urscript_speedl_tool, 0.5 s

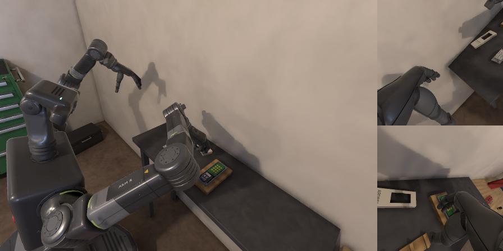R 74 586 628, 1 100 2, 99 -1 -15, 54, tips 15 12 125, 23 82 126, 6 80 126, -10 40 66, -21 39 59. L -288 419 884, 0 100 0, -88 0 -48, 96, tips 15 12 123, 21 -106 124, 4 -106 125, -13 -107 122, -28 -104 102. Base. Camera 1540, 4 58 81, 100 -6 0

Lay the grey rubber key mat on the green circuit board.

speedl(in_tool([0.089, -0.180, 0.015, 0.04, -0.02, -1.14]), a=5) # right
rq_move(134) # right
set_thumb([0.000, 0.004, 0.000]) # right
set_index([0.000, -0.001, 0.000]) # right
set_middle([0.000, -0.006, -0.002]) # right
set_ring([-0.002, 0.000, 0.000]) # right
set_little([0.000, -0.002, 0.000]) # right
speedl(in_tool([0.000, 0.000, 0.000, 0.00, 0.00, 0.00]), a=5) # left
rq_move(0) # left
set_thumb([0.000, 0.000, 0.000]) # left
set_index([0.000, 0.000, 0.000]) # left
set_middle([0.000, 0.000, 0.000]) # left
set_ring([0.000, 0.000, 0.000]) # left
set_little([0.000, 0.000, 0.000]) # left
set_base([0.000, 0.000, 0.000])
